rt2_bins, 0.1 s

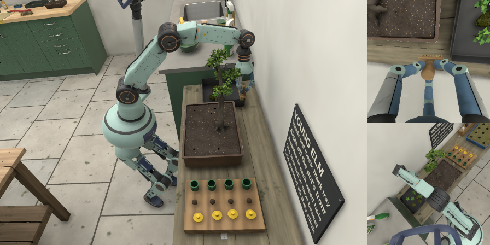R 522 221 169, 6 -20 -98, 12 97 -20, 20, tips 0 -17 146, 16 9 146, -16 9 147. Base. Camera 772 -783 911, -39 62 -68, 89 43 -12

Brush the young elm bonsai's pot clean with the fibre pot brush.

0 128 128 128 128 128 128 246 128 128 128 128 128 128 128 128 128 123 126 128
